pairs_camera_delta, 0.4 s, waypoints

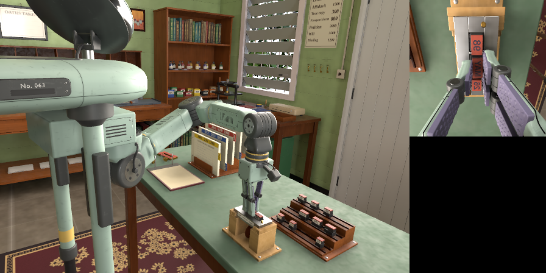R 139 205 840, -3 96 27, -85 12 -52, 12. Base. Camera 534, 4 -96 -27

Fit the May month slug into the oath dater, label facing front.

position x=+1 y=+0 z=+1 rotation rx=-0.1 ry=+0.1 rz=-0.4 grip=+40 | base forward=+0 left=+0 turn_left=+0.0
